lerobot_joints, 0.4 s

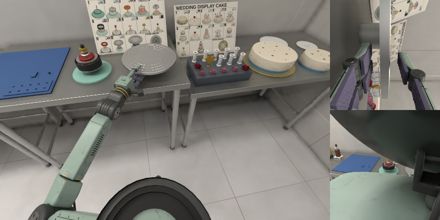R joints -81 55 89 117 128 17 83, 836 6 56, 87 -49 0, 0 0 100, 36. Torso joints 560. Base. Head -10 50. Camera 232 -13 485, 63 -11 -77, -17 -99 0
{"j1.pos": -80.7, "j2.pos": 55.1, "j3.pos": 88.6, "j4.pos": 117.4, "j5.pos": 128.3, "j6.pos": 16.5, "j7.pos": 83.4, "grip.pos": 30, "t1.pos": 560.0, "forward.pos": 0.0, "left.pos": 0.0, "turn_left.pos": 0.0, "pan.pos": -9.9, "tilt.pos": 50.1}

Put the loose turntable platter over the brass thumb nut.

{"j1.pos": -72.8, "j2.pos": 53.1, "j3.pos": 83.7, "j4.pos": 112.3, "j5.pos": 131.4, "j6.pos": 18.3, "j7.pos": 82.4, "grip.pos": 30, "t1.pos": 560.0, "forward.pos": 0.1, "left.pos": 0.1, "turn_left.pos": 0.0, "pan.pos": -9.9, "tilt.pos": 50.0}
